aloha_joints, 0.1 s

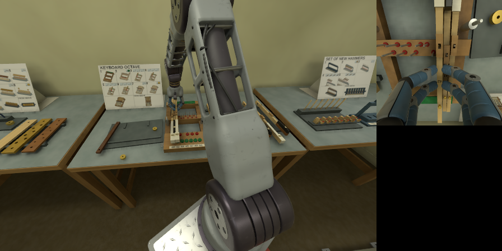R joints 17 38 93 -1 45 -77, 881 -182 89, 6 -3 -100, 49 87 0, 6, tips 19 -10 146, 18 12 146, -18 11 146, -18 -10 146. Torso joints 385. Base. Head -35 43. Camera 289 142 542, 60 -42 -68, -58 -82 0
[0.294, 0.658, 1.628, -0.020, 0.792, -1.342, 0.04, 0.019, -0.010, 0.146, 0.018, 0.012, 0.146, -0.018, 0.011, 0.146, -0.018, -0.010, 0.146, 0.385, 0.000, 0.000, 0.000, -0.614, 0.742]

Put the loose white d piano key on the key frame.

[0.291, 0.651, 1.651, -0.030, 0.755, -1.332, 0.05, 0.019, -0.011, 0.146, 0.018, 0.013, 0.146, -0.018, 0.012, 0.146, -0.018, -0.011, 0.146, 0.385, 0.000, 0.000, 0.000, -0.614, 0.742]
